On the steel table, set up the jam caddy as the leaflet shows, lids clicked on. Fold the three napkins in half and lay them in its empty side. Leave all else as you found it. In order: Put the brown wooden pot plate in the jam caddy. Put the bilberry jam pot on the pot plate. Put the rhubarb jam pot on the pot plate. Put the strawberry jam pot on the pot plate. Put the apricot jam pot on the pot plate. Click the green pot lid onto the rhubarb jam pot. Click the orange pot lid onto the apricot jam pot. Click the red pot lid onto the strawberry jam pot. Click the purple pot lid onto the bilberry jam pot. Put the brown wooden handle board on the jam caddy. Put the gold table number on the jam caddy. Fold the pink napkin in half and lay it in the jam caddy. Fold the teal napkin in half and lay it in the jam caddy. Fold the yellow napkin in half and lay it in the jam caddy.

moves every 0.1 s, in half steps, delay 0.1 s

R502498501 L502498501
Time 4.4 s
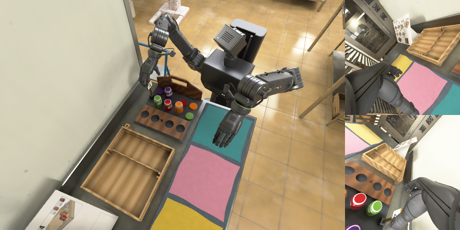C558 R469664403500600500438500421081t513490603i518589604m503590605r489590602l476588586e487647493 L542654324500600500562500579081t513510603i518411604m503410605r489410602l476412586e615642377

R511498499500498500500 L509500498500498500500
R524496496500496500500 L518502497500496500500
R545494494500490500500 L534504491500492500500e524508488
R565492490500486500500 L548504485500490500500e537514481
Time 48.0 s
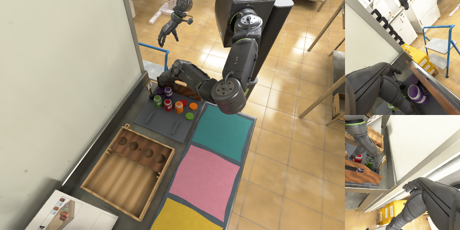C558 R490658466500600500410500457081t513490603i518589604m503590605r489590602l476588586e509556524 L487685413500600500586500450070t513511603i518411604m503445598r492466555l482467550e542617339

Lm502475503
hold
hold
L501502502t500499501i500501501m500500499
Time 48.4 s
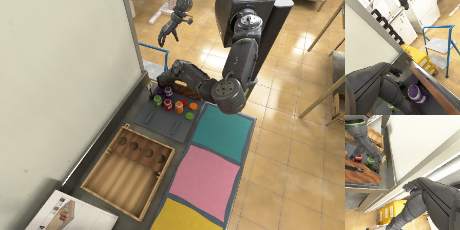C558 R490658466500600500410500457081t513490603i518589604m503590605r489590602l476588586e509556524 L487685413500600500586500450081t513511603i520411604m505411605r492466555l482467550e542617339

L501506502t500497501i500502501m500503500
L501510502t500496501i500505501m500502500
L501512502t500491503i500509502m500504501r500500498l501499498
L501514502t499498500i500502500m500501500r500500501l501500500
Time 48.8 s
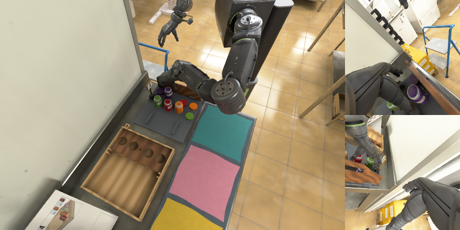C558 R490658466500600500410500457081t513490603i518589604m503590605r489590602l476588586e509556524 L487686413500600500586500450081t513507604i520415605m506413605r492466555l482467550e542617339

L501516502t499495501i500503500m500505500r500500499
L503518503t500500499i500500499m500501500r500500501l500500501
L503518503t500496500i500503500m500505500
L501518502t500501500i501500500m500501500
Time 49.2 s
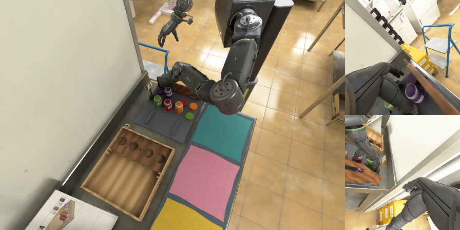C558 R490658466500600500410500457081t513490603i518589604m503590605r489590602l476588586e509556524 L487689413500600500586500450072t513503605i520419605m505416605r492466555l482467550e541619340

L501520502t500494501i500504501m500505500r500500499l500500499
L502528501t500497500i500503500r500500501l501500500
L502534501t500498499i500504500m500505500r500500501l500500501
L503536503t500500499r500500501l500500501e488512507
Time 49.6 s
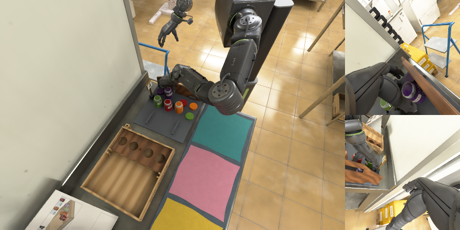C558 R490658466500600500410500457081t513490603i518589604m503590605r489590602l476588586e509556524 L486693413500600500586500450064t513498605i520422606m505421605r492466555l482467550e541621340

L503532503t500502500i500499500m500501500
L501524502t500494501i500503500m500503500r500500499l500500499
L501518502t500498500i500501500m500501500
Lt500495500i500502500m500503500
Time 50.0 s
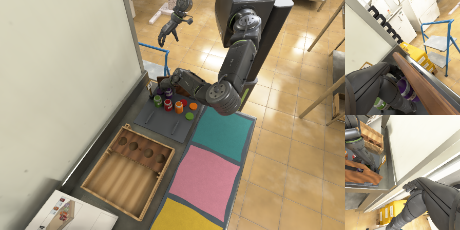C558 R490658466500600500410500457081t513490603i518589604m503590605r489590602l476588586e509556524 L487698413500600500586500450063t513499605i520423606m505423605r492466556l482467550e539622341

Lt500489499i500505500m500506499r500500498l500500498
Lt500501500i500499500m500499500r500500501l500500501
Lm500498500r500500501
Lt500507500i500497500
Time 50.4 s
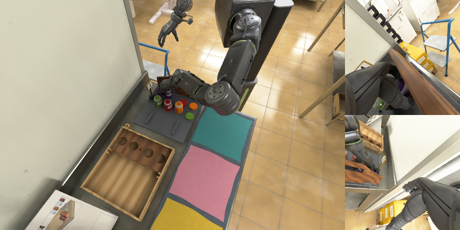C558 R490658466500600500410500457081t513490603i518589604m503590605r489590602l476588586e509556524 L487700413500600500586500450053t513492605i520426606m505427605r492466555l482467549e539623341

hold
Lt500498500i500504500m500505500
hold
Lm500505500
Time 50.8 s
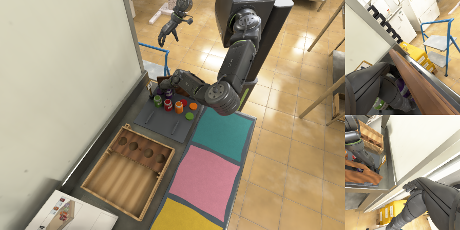C558 R490658466500600500410500457081t513490603i518589604m503590605r489590602l476588586e509556524 L487700413500600500586500450057t513496605i520426606m505427605r492466556l482467550e539623341

Lt500498500i500504500m500505500
Lt500498500i500504500m500505500
Lt500498500i500504500m500505500
Lt500498500i500504500m500505500
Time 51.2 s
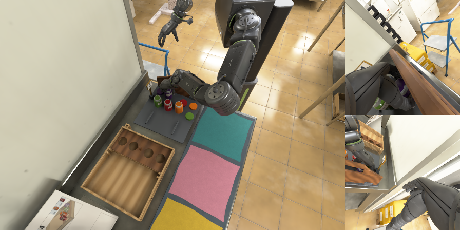C558 R490658466500600500410500457081t513490603i518589604m503590605r489590602l476588586e509556524 L487700413500600500586500450049t513493605i520431606m505433605r492466556l482467550e539623341

Lt500498500i500505500m500505500
Lt500497500i500505500m500501500
Li500506500m500499500
Lt500502500i500506500
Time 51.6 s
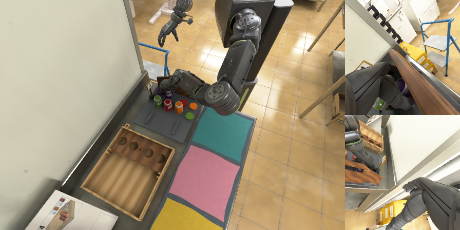C558 R490658466500600500410500457081t513490603i518589604m503590605r489590602l476588586e509556524 L486700413500600500586500450042t513491605i520437606m505436605r492466556l482467550e539623341

Lt500500499i500501500m500501500
Lt500492499i500503499m500505499r500500499l501500499
Lt501483498i499506498m500508498r500500497l501500498
Lt501480497i499509498m500509497
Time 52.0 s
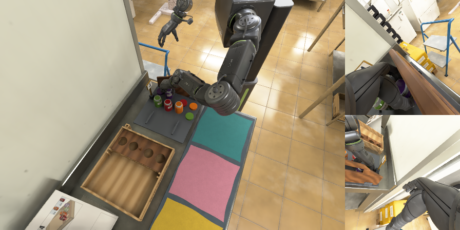C558 R490658466500600500410500457081t513490603i518589604m503590605r489590602l476588586e509556524 L487700413500600500586500450040t513491604i520438606m505438605r492466555l482467550e539623341

Lt501485498i499507498m500506498l501500498
Lt501483498i499510498m500509498r500500498l501500498
Lr500500498
Lr500500498l500500498
hold
Lt502481497r500500498l500500498
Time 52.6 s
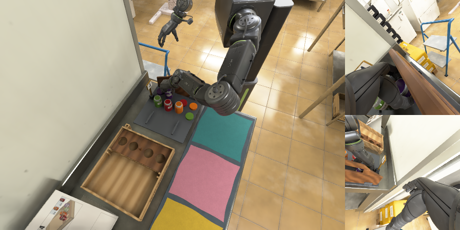C558 R490658466500600500410500457081t513490603i518589604m503590605r489590602l476588586e509556524 L487700413500600500586500450038t513490605i520439605m506439605r492467551l482467546e539623341

Lr500500498
L502496501t502480497r500500498l500500498
L502484501i499510498m499509497r500499498l500499498
L502466501
L502444501
